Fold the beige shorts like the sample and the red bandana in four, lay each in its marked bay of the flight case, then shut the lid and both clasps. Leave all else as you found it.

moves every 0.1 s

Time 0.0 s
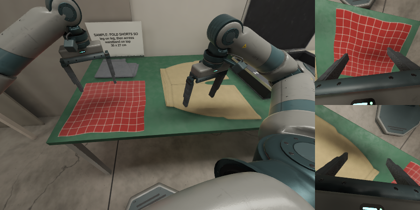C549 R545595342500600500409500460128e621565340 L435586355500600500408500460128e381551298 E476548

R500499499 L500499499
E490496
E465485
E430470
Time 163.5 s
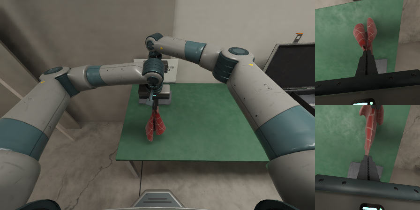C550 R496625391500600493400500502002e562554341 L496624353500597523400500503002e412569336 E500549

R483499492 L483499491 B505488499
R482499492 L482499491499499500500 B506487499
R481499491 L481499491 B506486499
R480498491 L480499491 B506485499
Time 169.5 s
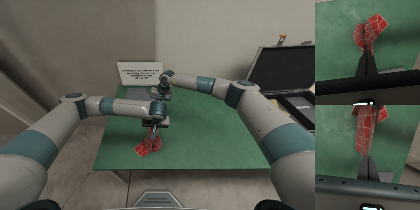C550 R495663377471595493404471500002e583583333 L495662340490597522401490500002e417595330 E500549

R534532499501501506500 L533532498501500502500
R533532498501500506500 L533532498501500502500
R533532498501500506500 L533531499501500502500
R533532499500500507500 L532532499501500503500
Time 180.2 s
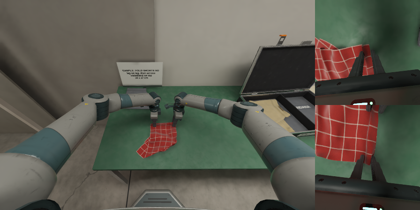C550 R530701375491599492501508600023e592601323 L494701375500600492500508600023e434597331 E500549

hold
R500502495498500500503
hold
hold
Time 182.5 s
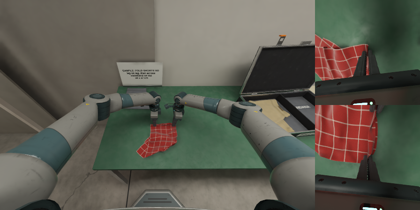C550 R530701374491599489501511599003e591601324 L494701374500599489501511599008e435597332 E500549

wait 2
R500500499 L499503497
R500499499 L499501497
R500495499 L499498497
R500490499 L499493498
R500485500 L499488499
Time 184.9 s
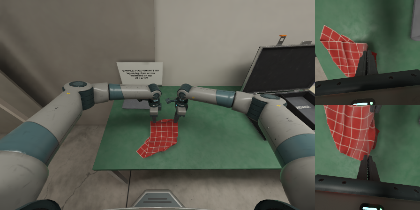C550 R531678367491599495501505600003e605590323 L495678367500600495501505600002e422584335 E500549

R513514499 L514513499501500499500
R517517499500500502500 L519517498
R519519499500500502500 L522519498
R520520499500500502500 L523520498501500499500e526513498
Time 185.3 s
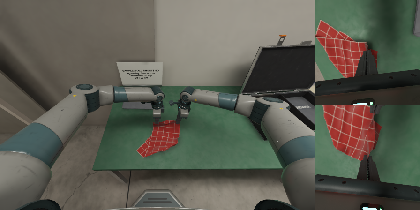C550 R536683367489599495501505600003e608592320 L500683367501600495501505600002e427587334 E500549

R521521499500500502500 L524520498502499499500e527512498
R522521499501500502500 L524520498
R521521499501500502500 L524520498503500500500
R521521498501500502500 L523520499
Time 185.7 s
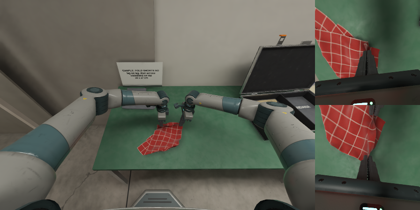C550 R542690367487599495501505600003e611595317 L507690366501600496500504600002e435591334 E500549

R521520498 L523520499503500501500
R521519499500500502500 L523519498
R519517498 L520517498502500501500
R515513499 L516513499502500500500
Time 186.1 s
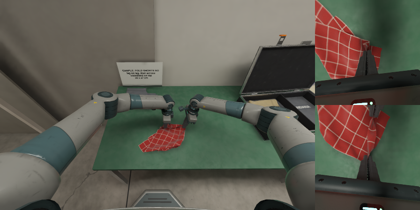C550 R548696367485599495500505600003e614598313 L514696366500600498500502600002e445595332 E500549

R510509499 L511509498
R505505499 L506504499
L503501499501500500500
hold
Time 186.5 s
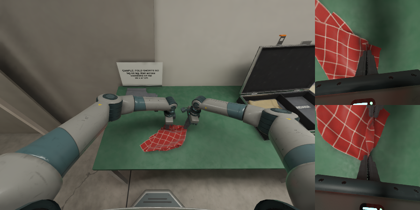C550 R552699367484599495500505600003e615599312 L518699366500600500500500600002e448597331 E500549

L500501499
hold
hold
hold
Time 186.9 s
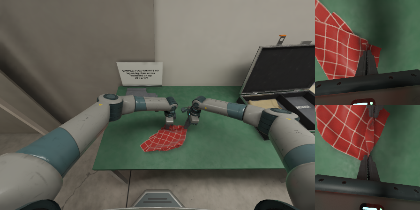C550 R552699367484599495500505600003e615599312 L518699367499600500500500600002e449597331 E500549

R499499499500500500523
hold
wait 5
R500498500500500500503 L499500499
R500496500500500500504
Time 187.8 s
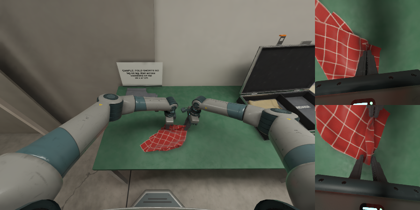C550 R552699367484599495500505600026e615599312 L518699366499600500500500600002e449597331 E500549

R500494501 L499498499
R500490503500500500508 L498495498500499499500
R501484506 L497489496500495498500
R502477509500500500505 L495481492500492496500
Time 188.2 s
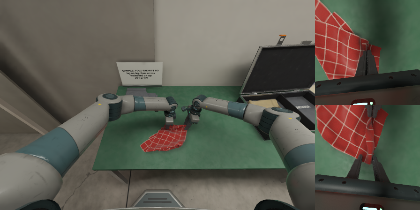C550 R552697368484599495500505600034e615597312 L518698366500600500499500600002e447597331 E500549

R502470512 L493473487500490496500
R500467514501501500505 L490469482501489495500e467485507
R497470515501503499500 L488468478501486495500
R491475515501506498505 L485470473501482494500
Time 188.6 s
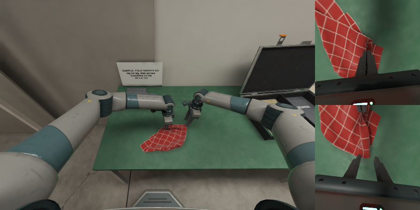C550 R553689371484599495501505600043e616593314 L516691362504600501489499599002e437592333 E500549

R482479516501508496500 L483472467501479493500
R472482516501510496505 L480474461502477492500
R464484515502511495500 L479475458502476492500
R461488511502511495503e467495521 L479478458502477493500
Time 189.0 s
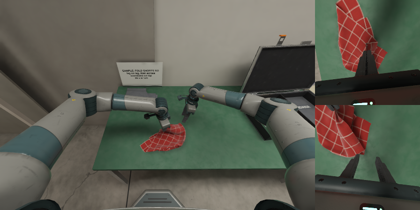C550 R546682377488599498511504599053e610591319 L510681351512599506464498593002e421591332 E500549

R462493506502511495500 L481481462502478493500
R464497502501511495500 L484484467502481494500
R465501498500511495500 L486487471502483495500
R467504494500511495504 L488490475503486496500
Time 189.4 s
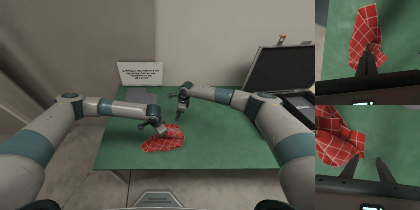C550 R534681379493600500524502597056e601590325 L505675340517598512444500583002e410594328 E500549

R468506490500510496500 L489492478503487496500
R471508488500510496500 L491493482503489496500
R474509488500508496500 L493495485502490497500
R480508489500506497500 L496496489502492498500e494504496
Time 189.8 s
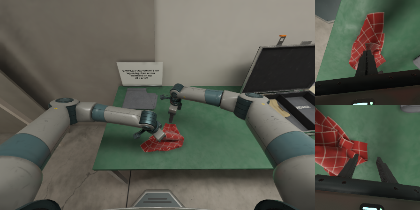C550 R525683376498600500534501594060e592592327 L502673334519597517434500575002e405597325 E500549

R486506491500504498500 L497498493501494499500
R492504494500503499500
R496502496
L500499498
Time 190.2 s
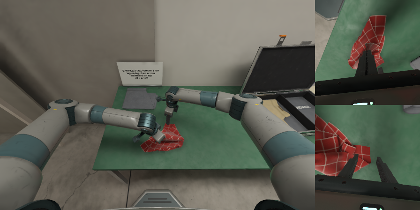C550 R521685374500600500538500593060e589594328 L501673333519596519430500571002e404598324 E500549

hold
hold
hold
R499505499500499500500
R498512498500498500500
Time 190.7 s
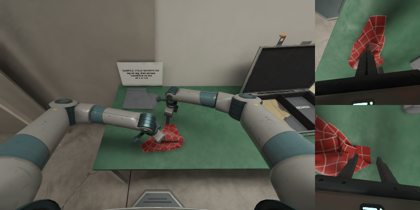C550 R521686374500600500538500593060e589594328 L501673332519596519430500571002e404598324 E500549

R496522497499497500500
R495529496499495500500
R495531495499495501500
R497528496499496501500
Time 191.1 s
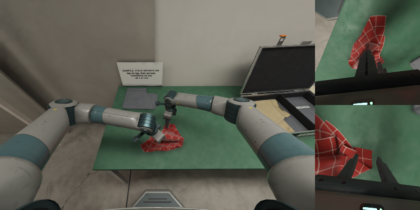C550 R520695373500600499533501594060e585598327 L501673332519596519430500571002e404598324 E500549

R499522498
R499517498
R500512499500499500500
R500508499
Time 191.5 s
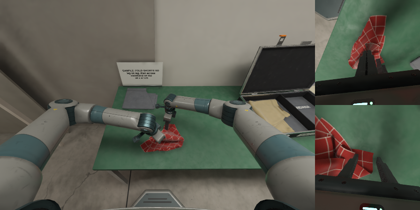C550 R519701373499600498532502595060e583602326 L501673332519596519430500571002e404598324 E500549

R500505499
R500503499
hold
hold
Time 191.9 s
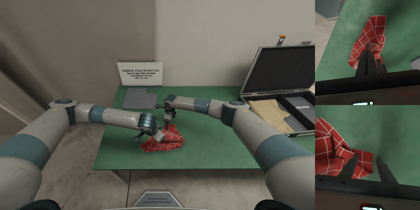C550 R519702374499600498532502595060e582602326 L501673333519596519430500571002e404598325 E500549

hold
R500502497500500500496
R499502496500500500490
R499502494
R499502493499500500492
